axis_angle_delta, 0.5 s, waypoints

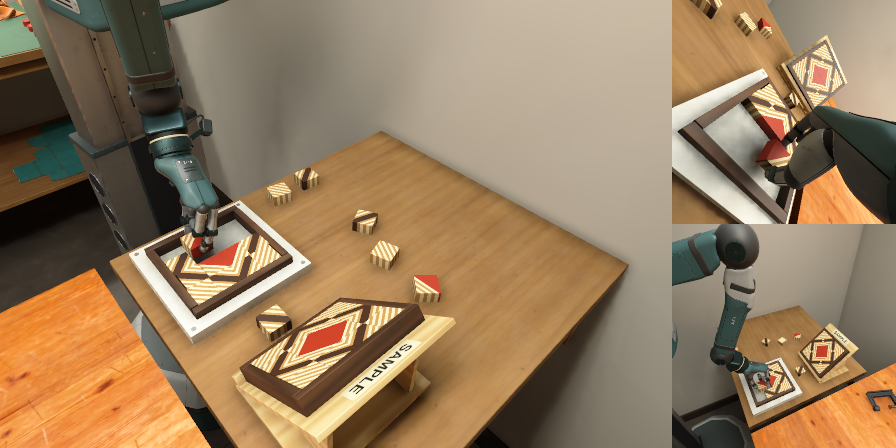R 366 -137 53, -3 -25 -97, 100 -9 0, 20, tips 15 22 124, 16 71 125, 7 44 64. Base. Camera 913 -381 575, -51 54 -67, 73 68 0

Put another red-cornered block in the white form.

position: -0.1 -0.4 -1.6; rotation: -0.81 -0.57 0.12 1.0; gripper: 2.0; thumb: 0.0 -0.1 0.0; index: 0.0 0.1 0.0; middle: 0.0 0.0 0.0
base: 0.0 0.0 0.0
